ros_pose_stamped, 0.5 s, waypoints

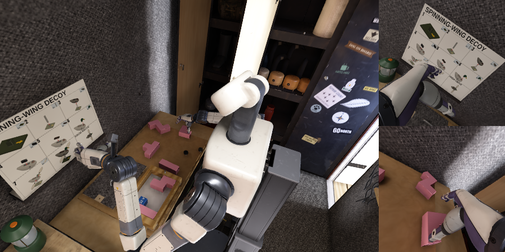R 471 -523 853, 23 -6 -97, 92 -31 24, 96, tips 15 -11 124, 24 103 125, 6 105 126, -9 40 65, -22 39 59. L 559 135 1221, 60 -72 -36, -77 -64 -3, 96, tips 15 12 123, 21 -106 124, 4 -106 125, -13 -107 122, -28 -104 102. Base. Camera 16 535 1841, 27 -71 -65, -91 -41 7
right_pose: {position: {x: 0.4707, y: -0.5228, z: 0.8532}, orientation: {x: 0.805, y: 0.582, z: 0.076, w: 0.091}}
right_gripper: {position: 0.0960}
right_thumb: {thumb_x: 0.0150, thumb_y: -0.0105, thumb_z: 0.1235}
right_index: {index_x: 0.0236, index_y: 0.1026, index_z: 0.1254}
right_middle: {middle_x: 0.0064, middle_y: 0.1048, middle_z: 0.1255}
right_ring: {ring_x: -0.0094, ring_y: 0.0395, ring_z: 0.0650}
right_little: {little_x: -0.0216, little_y: 0.0395, little_z: 0.0588}
left_pose: {position: {x: 0.5592, y: 0.1352, z: 1.2213}, orientation: {x: 0.742, y: -0.358, z: 0.517, w: 0.232}}
left_gripper: {position: 0.0960}
left_thumb: {thumb_x: 0.0150, thumb_y: 0.0120, thumb_z: 0.1231}
left_index: {index_x: 0.0211, index_y: -0.1056, index_z: 0.1242}
left_middle: {middle_x: 0.0040, middle_y: -0.1062, middle_z: 0.1253}
left_ring: {ring_x: -0.0126, ring_y: -0.1069, ring_z: 0.1215}
left_little: {little_x: -0.0282, little_y: -0.1044, little_z: 0.1022}
base: {forward: 0.0000, left: 0.0000, turn_left: 0.000}

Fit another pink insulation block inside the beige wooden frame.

right_pose: {position: {x: 0.5160, y: -0.5141, z: 0.8529}, orientation: {x: 0.940, y: 0.308, z: 0.094, w: 0.110}}
right_thumb: {thumb_x: 0.0151, thumb_y: -0.0104, thumb_z: 0.1236}
right_index: {index_x: 0.0238, index_y: 0.1038, index_z: 0.1249}
right_middle: {middle_x: 0.0063, middle_y: 0.1050, middle_z: 0.1255}
right_ring: {ring_x: -0.0104, ring_y: 0.0405, ring_z: 0.0660}
right_little: {little_x: -0.0209, little_y: 0.0395, little_z: 0.0584}
left_pose: {position: {x: 0.5593, y: 0.1351, z: 1.2212}, orientation: {x: 0.742, y: -0.358, z: 0.517, w: 0.233}}
